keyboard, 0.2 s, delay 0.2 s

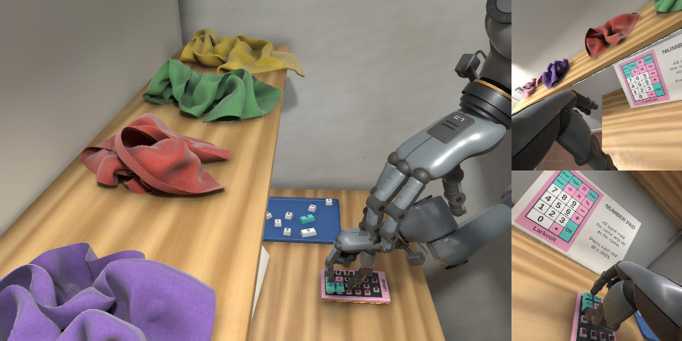R 158 662 774, -26 97 3, -90 -25 36, 13, tips 17 25 124, 25 67 125, 6 44 72, -13 40 65. L 181 322 482, 0 100 0, 95 0 32, 96, tips 17 13 122, 29 -106 123, 6 -107 125, -18 -107 121. Camera 715, -1 47 88, 100 3 0

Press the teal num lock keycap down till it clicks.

R> a5 f5 w1 l1 x3 thumb 0 2 0 index 0 -1 0 ring 0 0 2
